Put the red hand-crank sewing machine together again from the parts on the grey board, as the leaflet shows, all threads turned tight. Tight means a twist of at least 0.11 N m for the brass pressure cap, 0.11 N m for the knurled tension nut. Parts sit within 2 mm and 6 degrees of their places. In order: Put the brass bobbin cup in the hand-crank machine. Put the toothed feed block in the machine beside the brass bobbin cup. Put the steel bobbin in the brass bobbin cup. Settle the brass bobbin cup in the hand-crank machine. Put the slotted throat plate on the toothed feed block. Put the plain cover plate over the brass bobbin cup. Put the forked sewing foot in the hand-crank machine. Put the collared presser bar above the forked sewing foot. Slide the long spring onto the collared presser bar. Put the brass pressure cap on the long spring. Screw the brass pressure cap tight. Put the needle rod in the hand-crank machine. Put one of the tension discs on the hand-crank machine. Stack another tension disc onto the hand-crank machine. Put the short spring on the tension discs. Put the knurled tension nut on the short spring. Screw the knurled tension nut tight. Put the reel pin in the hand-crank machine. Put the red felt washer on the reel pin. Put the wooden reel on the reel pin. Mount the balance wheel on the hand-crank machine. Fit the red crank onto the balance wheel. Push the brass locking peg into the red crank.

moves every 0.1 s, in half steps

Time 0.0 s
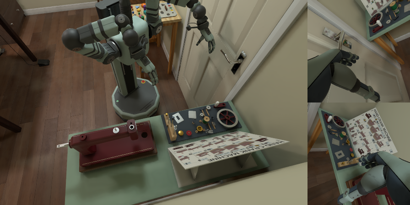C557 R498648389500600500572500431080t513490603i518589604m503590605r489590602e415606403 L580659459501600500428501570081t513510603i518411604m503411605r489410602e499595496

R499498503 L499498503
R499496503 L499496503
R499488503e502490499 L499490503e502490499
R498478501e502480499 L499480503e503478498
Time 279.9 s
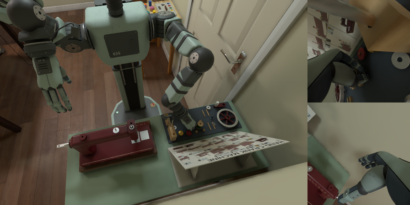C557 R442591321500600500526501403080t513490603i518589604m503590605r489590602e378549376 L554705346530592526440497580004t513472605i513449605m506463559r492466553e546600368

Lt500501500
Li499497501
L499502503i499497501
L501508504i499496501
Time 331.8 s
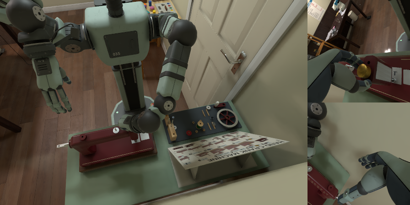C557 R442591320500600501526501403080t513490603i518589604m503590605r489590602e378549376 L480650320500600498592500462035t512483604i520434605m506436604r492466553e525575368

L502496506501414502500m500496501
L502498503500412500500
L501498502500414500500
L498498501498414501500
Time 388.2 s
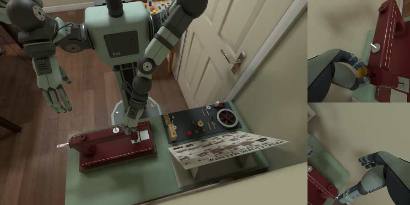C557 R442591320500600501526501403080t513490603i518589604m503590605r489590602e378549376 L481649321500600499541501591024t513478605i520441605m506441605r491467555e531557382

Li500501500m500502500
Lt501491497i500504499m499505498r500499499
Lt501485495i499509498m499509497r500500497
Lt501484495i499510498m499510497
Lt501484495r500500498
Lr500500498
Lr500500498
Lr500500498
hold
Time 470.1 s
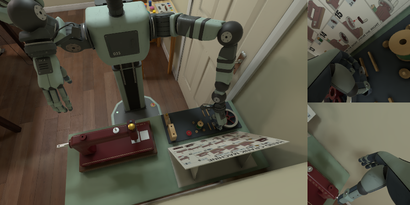C557 R442591321500600500526501403080t513490603i518589604m503590605r489590602e378549375 L591707351493599514450485585009t514477590i515446591m505463561r492466554e575592395

Lt501496499i501503499
Lm500500497r500500498
Li500504499r500500498
Lm500500497r500500498
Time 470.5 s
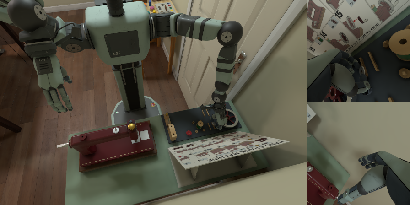C557 R442591321500600500526501403080t513490603i518589604m503590605r489590602e378549375 L591707351493599514450485585009t515476591i515446592m505463557r492466551e575591395

Lr500500498
L498496501m500500498r500499498
L498492501m500499498
L498488501t500496498
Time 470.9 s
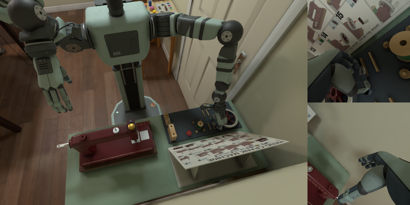C557 R442591321500600500526501403080t513490603i518589604m503590605r489590602e378549375 L591706351493599514450485585009t515477591i515446592m505463555r492465549e575591395

L498484504
L499482503
L498482501
L498482501t500497499i500504498r500499499
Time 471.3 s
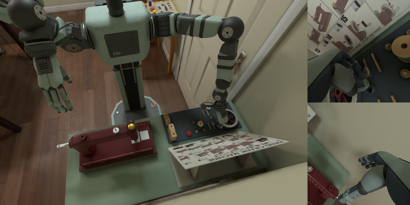C557 R442591321500600500526501403080t513490603i518589604m503590605r489590602e378549375 L591703351493599514450485585004t515473589i515450591m505462554r492465549e575588396

L498486501i500503499
L498494501t500500501i500501501m500501508r500501507
Lt500498502i500503502
Lt500497502
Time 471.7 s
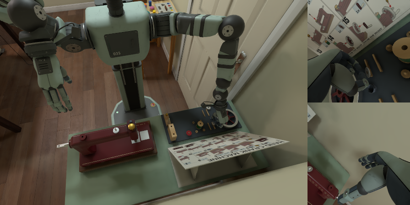C557 R442591321500600500526501403080t513490603i518589604m503590605r489590602e378549375 L591702351493599514450485585001t515472590i515452592m505464561r492466555e575587396

Lt500496501i501504501
Lt500496500i501505499
L498494501500504500500t500496500
L497490502497508499500t500496500
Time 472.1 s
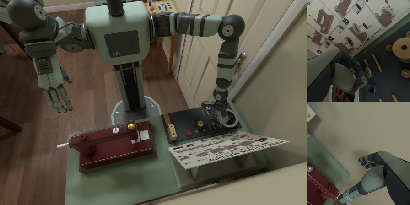C557 R442591321500600500526501403080t513490603i518589604m503590605r489590602e378549375 L591701351494599514452485586000t515467591i516457592m505464562r492466556e575587396

L497488502497510499500t500496500i500501500
L498486501497512499500t500499499i500502499
L497486499497512499500t500498498i500503498m500500498r500500498
L498488501498510501500i500504498m500500497
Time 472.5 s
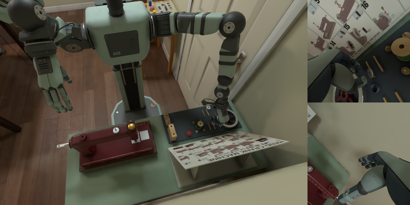C557 R442591321500600500526501403080t513490603i518589604m503590605r489590602e378549375 L591699351495599512459487590000t514466591i516457591m505463561r492466555e576585398

L498492501498506501500r500500497
L498496501m500500497
Lr500500498
Lr500500498
hold
Lt501499501i500500502
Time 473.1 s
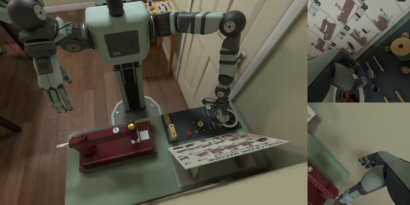C557 R442591321500600500526501403080t513490603i518589604m503590605r489590602e378549375 L591698351495599512461487591000t514467590i516458591m505463558r492466551e576584399

Lt501506508i498487511m500500501
Lt499525515i496468515m500500502r500500502
Lt496539512i496459510r500500503
Lt499535505i499466501m500500504r500500504
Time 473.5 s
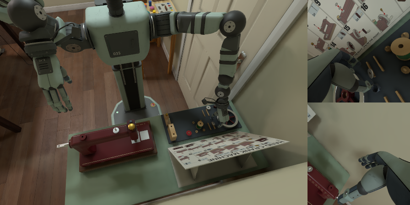C557 R442591321500600500526501403080t513490603i518589604m503590605r489590602e378549375 L591698351495599512461487591039t513494606i512423607m505463560r492466553e576584399

Lt500521499
Lt500511498
hold
hold
L498500501t500499500i500501500
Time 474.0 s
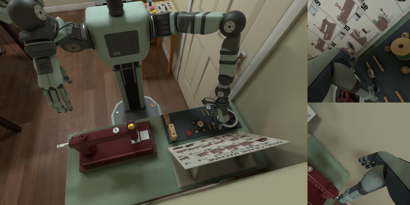C557 R442591321500600500526501403080t513490603i518589604m503590605r489590602e378549375 L591698351495599512461487591059t512510603i513415605m505464562r492466555e576584399

L498502501t500496501i500504500
L498504501t500493501i500507500
L498504501t500491501i500507499
L498504501502500499500t500489501i500506499
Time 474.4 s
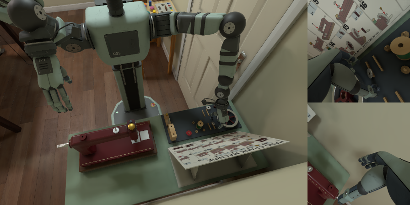C557 R442591321500600500526501403080t513490603i518589604m503590605r489590602e378549375 L591699351495599512461487591046t513502604i513425606m505463562r492466555e576585399

L497502502t500489500i500506499
L497500502t500489500i500508500
Lt500490500i500510500
Lt500490500i500511500
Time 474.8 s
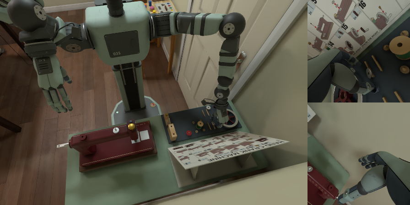C557 R442591321500600500526501403080t513490603i518589604m503590605r489590602e378549375 L591700351495599513461487591029t513490605i513434606m505463562r492466555e576586398

Lt500491500i500505500
Lt500492500i500505500
Lt500499499i500505499
Lt501496499i501510498m500500497r500500498
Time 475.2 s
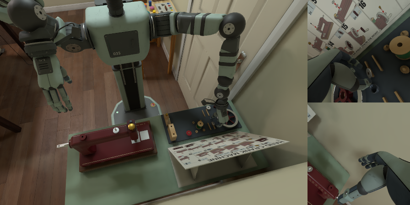C557 R442591321500600500526501403080t513490603i518589604m503590605r489590602e378549375 L591700351495599513461486591018t513483604i513441605m505464562r492466555e576586398

Lt500499500i500501500m499500500r500501500
Lt500498500i500501500
Lt500494499i500503499m500500499r500500499
Lt500501500i500498500m500500501r500500501
Lt500500501i499497501
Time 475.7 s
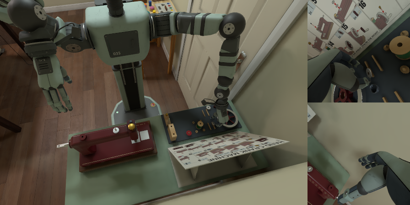C557 R442591321500600500526501403080t513490603i518589604m503590605r489590602e378549375 L591700351495599513461487591011t513478604i513445604m505464561r492466554e576586398

Lt500502501
L498502501500502500500
L498508501
L498510501498500501500
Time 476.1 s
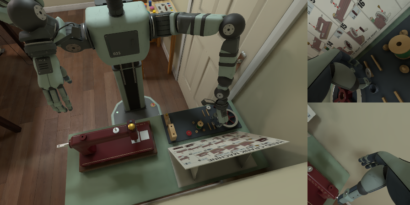C557 R442591321500600500526501403080t513490603i518589604m503590605r489590602e378549375 L591701351495599513461486591016t513480605i513441606m505464563r492467556e576587398

L501508502498500501500
L499506503
L498506501
L498506501
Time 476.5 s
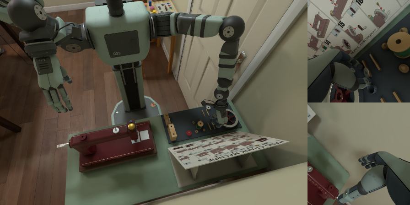C557 R442591321500600500526501403080t513490603i518589604m503590605r489590602e378549375 L591703351495599512461487591016t513480605i513441606m505464563r492467556e576588398

L498504501
L498504501
hold
hold
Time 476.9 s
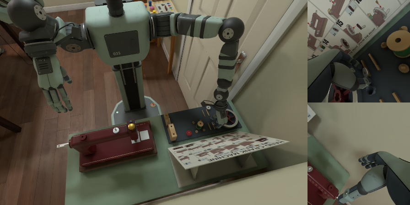C557 R442591321500600500526501403080t513490603i518589604m503590605r489590602e378549375 L591704351495599512462487591015t513480605i513441606m505464563r492467556e576589397

hold
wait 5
L497498502497506499500t500499500i500501499
L497496502492512498500
L498498504491512497500
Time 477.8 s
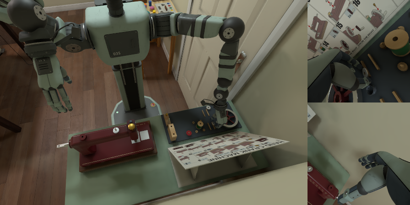C557 R442591321500600501526501403080t513490603i518589604m503590605r489590602e378549375 L591704351496600509467490594014t513480605i513442605m505464563r492467556e577590398

L498500504492510498500
L497502502494506499500i500500501
hold
hold
hold
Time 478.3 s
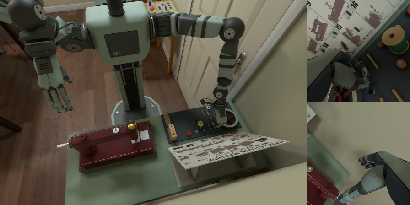C557 R442591321500600500526501403080t513490603i518589604m503590605r489590602e378549375 L591704351498600506470494595014t513480605i513442606m505464563r492467556e578591400

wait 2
Lt500498500i500503500
Lt500494500i500506500
hold
Lt500495500i501507500
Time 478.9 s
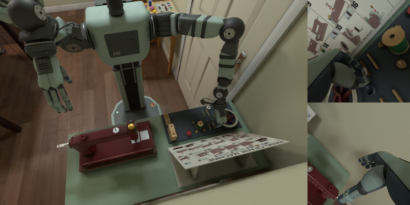C557 R442591321500600500526501403080t513490603i518589604m503590605r489590602e378549375 L591704351497600506470494595010t513477605i512444606m505464563r492467556e578591400

Lt500498499i500504499
Lt500493498i501509497m500500499r500500499
Lt501491498i501510497m500500497r500500497
Lt501491498
